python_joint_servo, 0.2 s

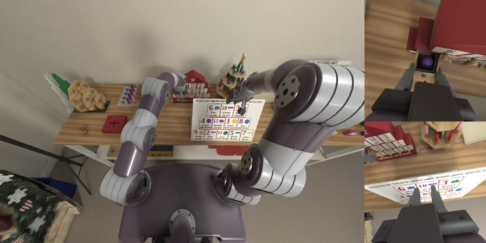R joints 15 4 13 114 16 25 -28, 464 -270 294, 43 1 -90, 0 -100 -1, 30. L joints -19 63 -7 68 -14 33 29, 661 13 149, 41 0 -91, -1 -100 0, 52. Torso joints 725. Base. Head 0 57. Camera 13 -1 788, 54 0 -84, 0 -100 0
right.servo_j([0.261, 0.066, 0.228, 1.997, 0.284, 0.434, -0.495])
right.gripper.move(0.030)
left.servo_j([-0.331, 1.108, -0.125, 1.190, -0.244, 0.576, 0.504])
left.gripper.move(0.052)
torso.move(0.725)
base.move(0.000, 0.000, 0.000)
head.move(-0.001, 0.994)

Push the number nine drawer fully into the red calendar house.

right.servo_j([0.260, 0.067, 0.228, 1.996, 0.283, 0.434, -0.495])
left.servo_j([-0.325, 1.164, -0.147, 1.100, -0.222, 0.628, 0.472])
left.gripper.move(0.042)
